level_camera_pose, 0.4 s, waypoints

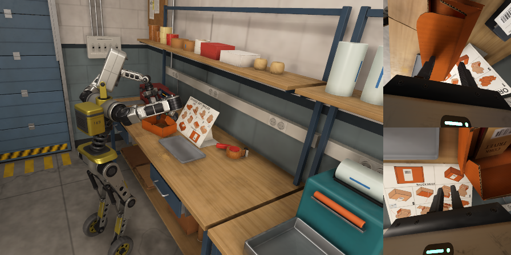R -86 715 1768, 41 72 56, -80 -1 60, 18. L -249 661 1905, 34 94 -7, 64 -18 75, 56. Base. Camera 890, 3 41 91, 100 -7 0
R478679692541572556420499560018 L438665726534594493564482575056 B500500500

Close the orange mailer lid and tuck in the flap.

R485674714521588542420491560085 L436668724537593496563479575056
